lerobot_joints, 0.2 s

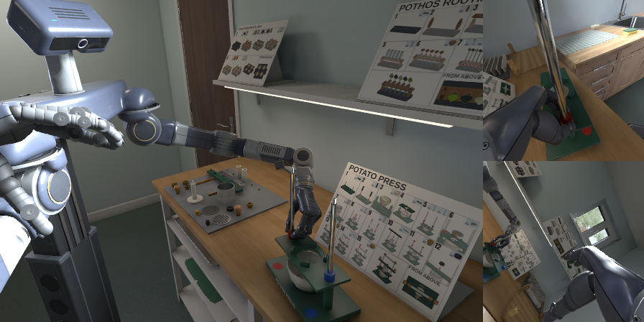R joints 81 70 -5 102 118 -102 -34, 321 -359 539, 67 23 -71, 36 73 58, 96, tips 15 -12 123, 21 106 124, 4 106 125, -13 107 122, -28 104 102. L joints 37 68 -80 50 113 -75 -44, 552 154 131, -39 -26 -88, -55 84 -1, 18, tips 22 -30 124, 24 -63 125, 5 -62 124, -10 -42 56, -22 -42 51. Torso joints 708. Base. Camera 568 -629 675, -19 91 -37, 98 18 -6
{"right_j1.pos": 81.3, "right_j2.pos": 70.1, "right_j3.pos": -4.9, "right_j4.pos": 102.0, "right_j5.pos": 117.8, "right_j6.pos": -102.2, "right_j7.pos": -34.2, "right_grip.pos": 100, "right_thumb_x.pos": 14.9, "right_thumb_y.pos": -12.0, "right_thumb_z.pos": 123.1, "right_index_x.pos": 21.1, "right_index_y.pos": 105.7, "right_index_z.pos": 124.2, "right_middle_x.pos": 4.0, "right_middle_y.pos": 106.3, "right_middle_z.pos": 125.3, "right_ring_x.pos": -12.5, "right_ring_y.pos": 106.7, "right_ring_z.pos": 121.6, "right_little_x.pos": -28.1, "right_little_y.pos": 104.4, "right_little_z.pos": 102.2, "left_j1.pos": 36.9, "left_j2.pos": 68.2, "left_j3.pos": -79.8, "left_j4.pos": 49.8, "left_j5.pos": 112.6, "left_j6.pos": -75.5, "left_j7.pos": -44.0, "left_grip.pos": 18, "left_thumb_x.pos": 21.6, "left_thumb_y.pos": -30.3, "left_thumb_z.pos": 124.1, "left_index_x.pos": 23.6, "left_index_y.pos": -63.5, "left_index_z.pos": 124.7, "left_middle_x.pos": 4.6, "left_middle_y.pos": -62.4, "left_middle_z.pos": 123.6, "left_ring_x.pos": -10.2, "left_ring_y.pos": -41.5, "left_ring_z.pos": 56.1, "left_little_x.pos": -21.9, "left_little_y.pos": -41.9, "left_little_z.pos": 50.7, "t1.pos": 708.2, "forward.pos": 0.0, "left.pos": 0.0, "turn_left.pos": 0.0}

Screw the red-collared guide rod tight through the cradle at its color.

{"right_j1.pos": 81.3, "right_j2.pos": 70.1, "right_j3.pos": -4.9, "right_j4.pos": 102.0, "right_j5.pos": 117.8, "right_j6.pos": -102.2, "right_j7.pos": -34.2, "right_grip.pos": 100, "right_thumb_x.pos": 14.9, "right_thumb_y.pos": -12.0, "right_thumb_z.pos": 123.1, "right_index_x.pos": 21.1, "right_index_y.pos": 105.6, "right_index_z.pos": 124.3, "right_middle_x.pos": 3.9, "right_middle_y.pos": 106.3, "right_middle_z.pos": 125.3, "right_ring_x.pos": -12.6, "right_ring_y.pos": 106.7, "right_ring_z.pos": 121.6, "right_little_x.pos": -28.1, "right_little_y.pos": 104.3, "right_little_z.pos": 102.2, "left_j1.pos": 36.4, "left_j2.pos": 68.4, "left_j3.pos": -79.8, "left_j4.pos": 49.2, "left_j5.pos": 112.8, "left_j6.pos": -76.2, "left_j7.pos": -44.2, "left_grip.pos": 4, "left_thumb_x.pos": 22.5, "left_thumb_y.pos": -30.3, "left_thumb_z.pos": 124.1, "left_index_x.pos": 22.7, "left_index_y.pos": -63.4, "left_index_z.pos": 124.7, "left_middle_x.pos": 3.7, "left_middle_y.pos": -62.4, "left_middle_z.pos": 123.6, "left_ring_x.pos": -10.2, "left_ring_y.pos": -41.7, "left_ring_z.pos": 56.9, "left_little_x.pos": -21.5, "left_little_y.pos": -41.9, "left_little_z.pos": 50.4, "t1.pos": 708.4, "forward.pos": 0.0, "left.pos": 0.0, "turn_left.pos": 0.0}
